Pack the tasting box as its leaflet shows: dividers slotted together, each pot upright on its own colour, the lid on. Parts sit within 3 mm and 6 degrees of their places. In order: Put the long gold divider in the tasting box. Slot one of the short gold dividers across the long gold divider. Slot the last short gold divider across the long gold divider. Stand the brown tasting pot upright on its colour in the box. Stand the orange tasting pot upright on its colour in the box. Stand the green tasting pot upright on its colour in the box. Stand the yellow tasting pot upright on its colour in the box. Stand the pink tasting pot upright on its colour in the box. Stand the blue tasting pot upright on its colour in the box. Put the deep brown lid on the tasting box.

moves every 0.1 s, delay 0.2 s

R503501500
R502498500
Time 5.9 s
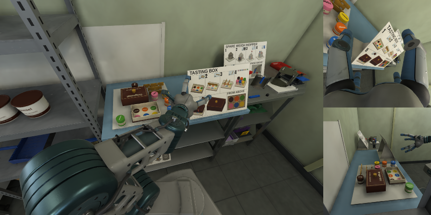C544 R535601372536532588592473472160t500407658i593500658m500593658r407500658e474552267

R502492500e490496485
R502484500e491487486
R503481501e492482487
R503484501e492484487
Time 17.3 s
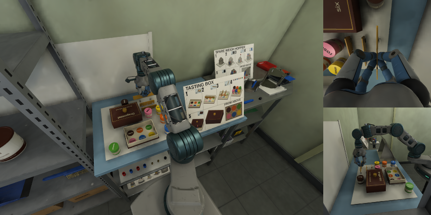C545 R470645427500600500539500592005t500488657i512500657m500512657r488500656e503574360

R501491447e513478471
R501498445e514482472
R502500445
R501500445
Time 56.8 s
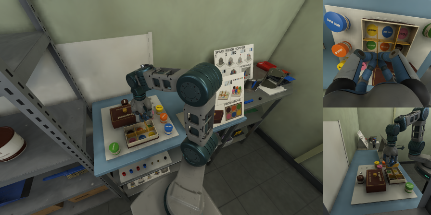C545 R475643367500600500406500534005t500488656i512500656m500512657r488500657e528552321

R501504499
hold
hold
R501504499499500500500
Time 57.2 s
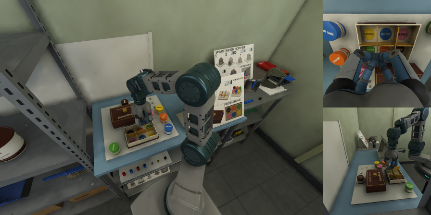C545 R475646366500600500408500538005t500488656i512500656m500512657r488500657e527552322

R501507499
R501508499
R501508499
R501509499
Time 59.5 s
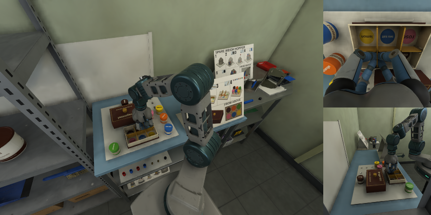C545 R475656366500600499408501538006t500488656i513500656m500513656r488500657e524554325

Rt500496500i503500500m500503500r497500500
R501501499t500499500i503500500m500503500r497500500
Rt500502501i502500500m500503500r497500500
Rt500504501i501500500r497500500
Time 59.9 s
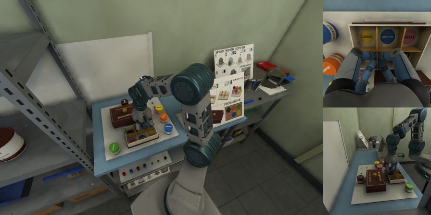C545 R475657366501600499408501538014t500483656i516500656m500516656r484500657e524554325

Rr499500500
Rt500501500i499500500
hold
hold
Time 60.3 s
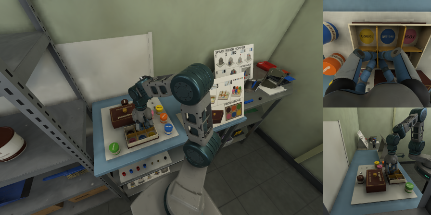C545 R475657366501600499408501538013t500487657i517500656m500518656r482500657e524554325

R501489499
R500477500500501500500
R497470504501505500500
R493468510501510501500
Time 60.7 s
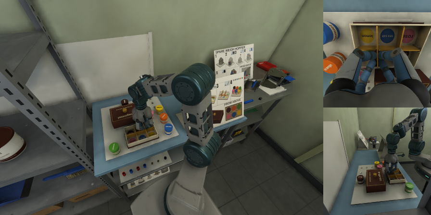C545 R475652367501600499408501539013t500486657i516500656m500518656r482500657e526553324

R487473517502518503500
R483481522503524504500
R481489524503527505500
R482494524503528505500
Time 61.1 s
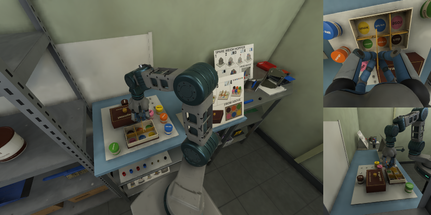C545 R469640374497600502420496560013t500486657i516500656m500518656r482500657e525553324

R484498522503528506500
R484499521502527507500
R484500521502527507500
R484501521502528507500
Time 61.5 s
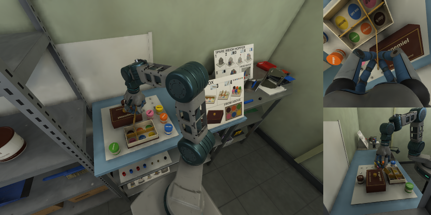C545 R462638384491599508452489587013t500486657i516500656m500518656r482500657e520554329

R485501520501528507500t500500499
R485500520501527508500t500501499
R485501520500527509500t500501498m500499499
R484500521500527509500t500502499i500500499
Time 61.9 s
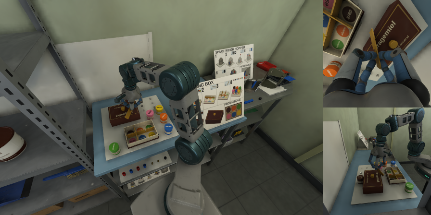C545 R454639393486598514492485598015t500485656i516500656m500519657r482500657e515556332

R484501521499527509500t500503499m500498499e485512518
R484501521499526510500m500497499
R484502523499526510500
R482502524499525510500
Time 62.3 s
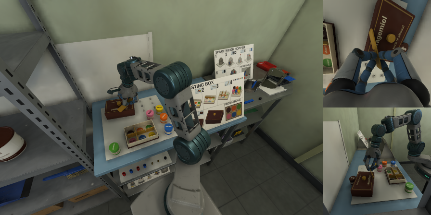C545 R447639403480596519533488594013t500487656i517500656m500518656r482500657e510558337

R482504522499523509500t500498501i500500501m500501500
R485505520499519509500t500497502i499500501
R489509515499514507500t500496502i498500501m500502501
R493511509499509504500t500497502
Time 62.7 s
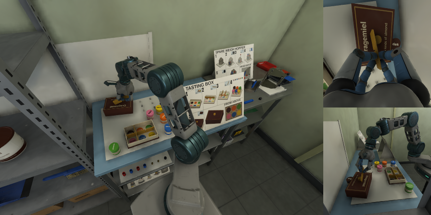C545 R439640413475594525563497578013t500486656i517500657m500518656r482500657e504562343

R497507504500505502500i499500500
R500503500t500501500i500500499
Rt500504498m500498499
Rt500506496m500497499
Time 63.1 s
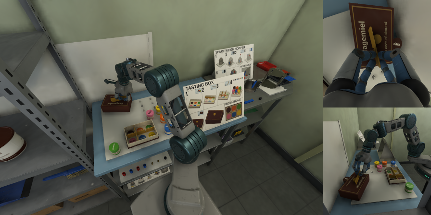C545 R436643416473593526570500572017t500484658i516500657m500520657r482500657e502564345

Rt500493498i505500499m500505499r505500500
R502500499t500493499r511500495
Rt500493498i512500504r511500494
Rt500491500i512500504m500505499r511500494
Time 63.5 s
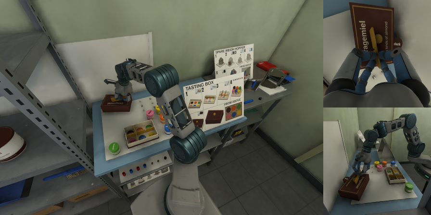C545 R436643416473593526570500572022t500481656i519500656m500522656r486500656e502564345

Rt500488502i512500504m500506500r511500494
Rt500485503i512500503m500506500r510500493
Rt500488502i512500503m500506500r510500493
Ri512500502m500507500r510500493
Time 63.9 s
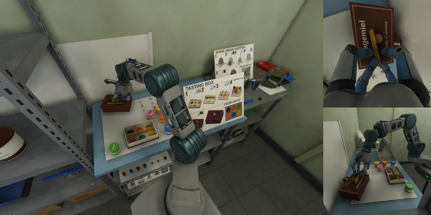C545 R436643416473593526570500572041t500468657i532500660m500529656r498500649e502564345

Ri513500502m500508501r509500493
Ri513500501m500509501r509500492
Ri513500501m500509501r509500492
Ri513500500m500503501r509500491
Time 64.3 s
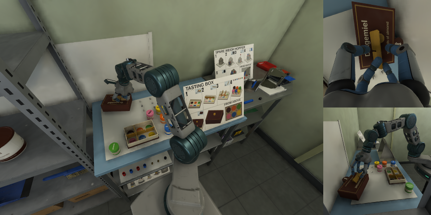C545 R436643416473593526570500572057t500461658i547500663m500537657r508500641e502564345

Ri512500500m500500501r508500491
Ri511500499m500498500r508500491
Ri510500499m500498500r507500491
Ri509500499r505500493
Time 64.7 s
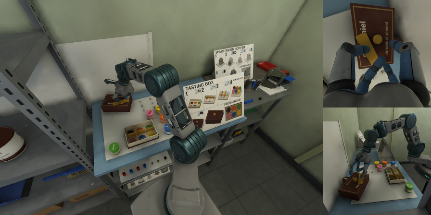C545 R436643416473593526570500572060t500461658i561500663m500540658r518500631e502564345

Ri509500498r503500494
Ri508500498r502500495
Ri507500498r501500496
Ri508500498r501500496
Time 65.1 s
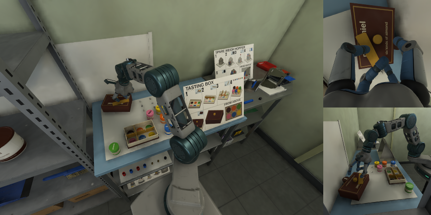C545 R436643416473593526570500572059t500461658i572500661m500539657r523500623e502564345

Rt500506500i512500497m500494500r499500498
Ri513500497r501500496
Ri512500496r501500496
Rt500502500i512500496r501500495
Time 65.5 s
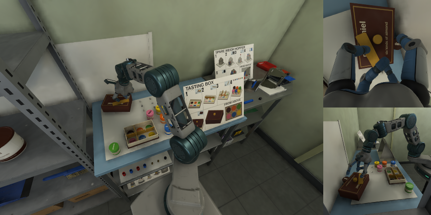C545 R436643416473593526570500572051t500465658i583500658m500535657r523500619e502564345

Ri512500495r501500496
Ri512500495r500500496
Ri512500494r500500496
Ri512500494r500500496
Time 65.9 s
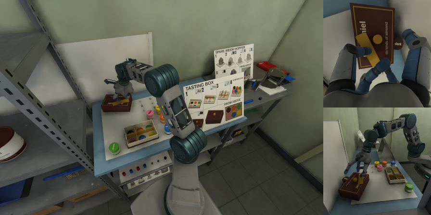C545 R436643416473593526570500572047t500467658i597500653m500533657r524500614e502564345

Ri511500494r500500496
Ri510500494r500500496
Ri509500495r500500496
Ri507500496r500500496
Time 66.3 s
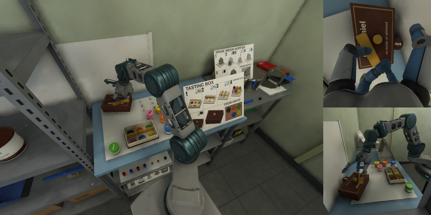C545 R436643416473593526570500572047t500467658i610500647m500533657r524500609e502564345

Ri506500496r500500496
R501500499500499500500i506500496r500500496
R500499498502493498500i505500496r500500496
R499499497503486495500i504500497r500500496
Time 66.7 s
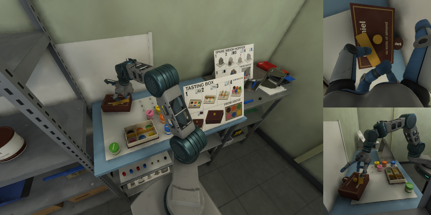C545 R436643416473593526569500572047t500467658i618500642m500533657r524500605e502564345

R498498496505479493500i504500497r499500496
R498498497506474491500r499500496
R498497497507470490500i503500497
R498497497507468489500i503500498
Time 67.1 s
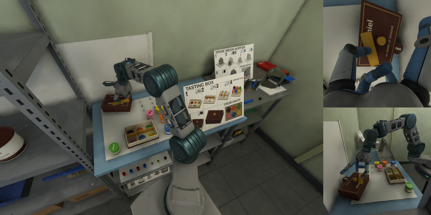C545 R435642415475594525545489588047t500467658i624500638m500533657r524500600e501564345

R498497497507466488500
R497497497506465488500
R497498496506466489500
R499498497506466489500i502500498e487513510
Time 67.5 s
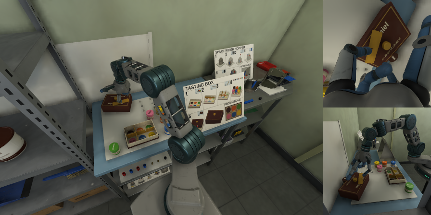C545 R434640414479595522495476597047t500467658i627500636m500533657r523500599e498565345

R499497497505465489500i503500497
R498498497505465490500
R498498497505465490500
R498498496504465490500
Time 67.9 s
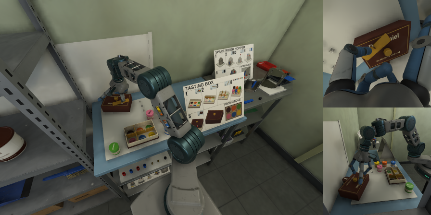C545 R433639414483596520444474579047t500467658i629500633m500533657r523500599e495567346

R498498496504465490500
R498499497504465490500
R497498497503465491500
R497498497503465491500
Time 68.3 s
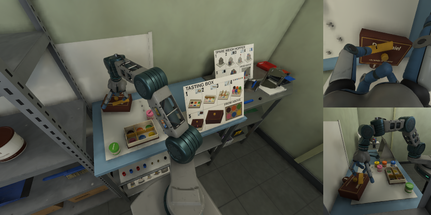C545 R431638413487598518410481538047t500467658i629500633m500533657r523500599e492568347

R498499496503465491500
R498499495502466492500
R498500496501470493500
R498501497501474494500
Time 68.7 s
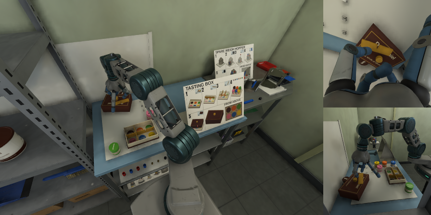C545 R430637412491598515401493488047t500467658i629500633m500533657r523500599e488569347

R499505497501482495500
R500507497501489497500
R501506498501494499500
hold
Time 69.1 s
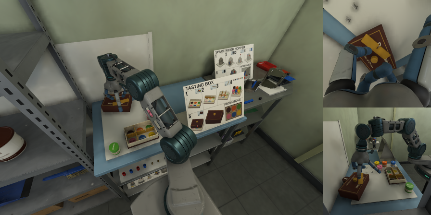C545 R429639411493599514408500460047t500467658i629500633m500533657r523500599e485570347

hold
hold
hold
R502503498
R502505498
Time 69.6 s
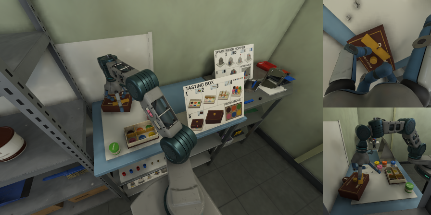C545 R429639411493599514409500458047t500467658i629500633m500533657r523500599e485570347

R502506497
R502506497
R501506498
R501507499
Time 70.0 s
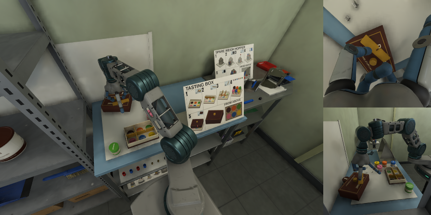C545 R429641411493599514409500458047t500467658i629500633m500533657r523500599e485570347

R502507498
R502506498
R502505499
R501506499
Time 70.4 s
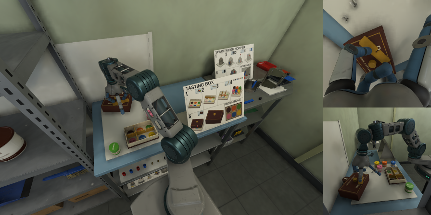C545 R429644411493599514409500458047t500467658i629500633m500533657r523500599e485571348

R501505499
R502503498
R502503498
hold
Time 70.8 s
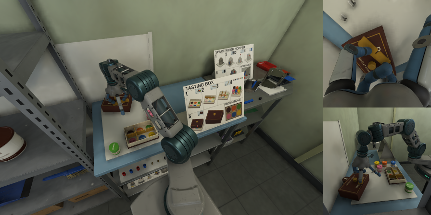C545 R429646411493599514409500458047t500467658i629500633m500533657r523500599e485571348

hold
R501503498
R502501498m500499500
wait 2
Rt500499501
R501501499
hold
Rt500498500
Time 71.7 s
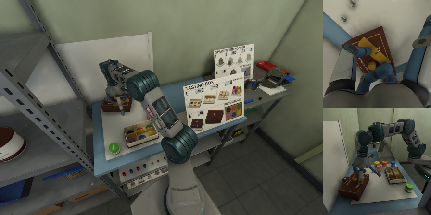C545 R429646411493599514409500458046t500467658i629500633m500532657r523500599e485571348

R501502499500500499500
Rt500498499
R501501498500500499500t500499499m500501500
Rm500502501
Rt500501500m500503501
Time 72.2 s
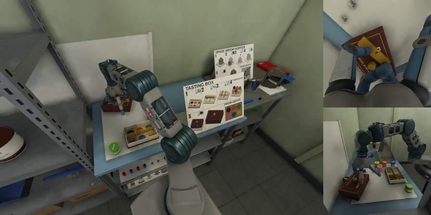C545 R429646411495599514409501458047t500466657i629500633m500532657r523500599e484572348

Rm500503502
Rt500501501m500504502
R501503499
R502504498500501501500
R503504498500502501500m500504501
R504503498500503500500
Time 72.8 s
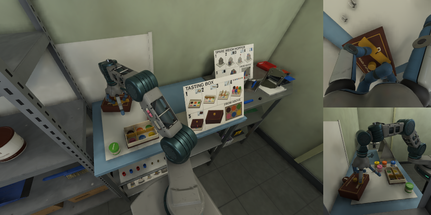C545 R429646411495599514409501458047t500467658i629500633m500532658r523500599e484572348

R504503497499506499500
R504503496499508499500m500502500
R505503495499509499500m500500499
R506503495499511499500m500498500
